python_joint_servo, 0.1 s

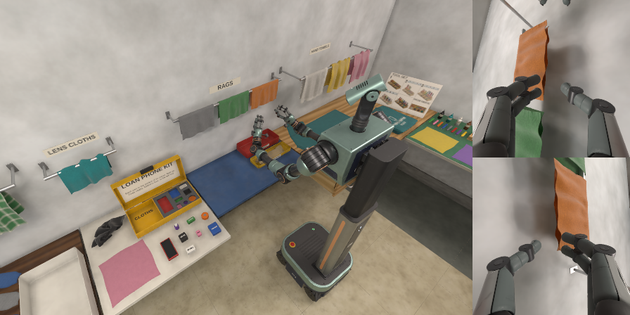R joints 27 0 57 144 -50 -153, 723 -135 1106, 71 44 55, -60 -2 80, 31, tips 0 -24 145, 12 24 146, -12 23 146. L joints 27 -6 59 131 -48 -151, 716 55 1106, 67 -55 49, 60 2 -80, 31, tips 0 24 145, 12 -25 147, -12 -23 146. Torso joints 763. Base. Camera -389 951 2072, 61 -39 -69, -56 -83 -3
right.servo_j([0.477, 0.002, 0.995, 2.520, -0.864, -2.677])
right.gripper.move(0.031)
right.move_thumb(0.000, -0.024, 0.145)
right.move_index(0.012, 0.024, 0.146)
right.move_middle(-0.012, 0.023, 0.146)
left.servo_j([0.477, -0.105, 1.030, 2.283, -0.836, -2.633])
left.gripper.move(0.031)
left.move_thumb(0.000, 0.024, 0.145)
left.move_index(0.012, -0.025, 0.147)
left.move_middle(-0.012, -0.023, 0.146)
torso.move(0.763)
base.move(0.000, 0.000, 0.000)

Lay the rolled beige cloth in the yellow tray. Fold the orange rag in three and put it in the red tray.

right.servo_j([0.552, 0.002, 0.931, 2.519, -0.880, -2.678])
right.gripper.move(0.032)
right.move_thumb(0.000, -0.025, 0.145)
right.move_middle(-0.012, 0.024, 0.146)
left.servo_j([0.551, -0.097, 0.966, 2.303, -0.845, -2.648])
left.gripper.move(0.032)
left.move_thumb(0.000, 0.025, 0.145)
left.move_index(0.012, -0.024, 0.146)
left.move_middle(-0.012, -0.024, 0.146)
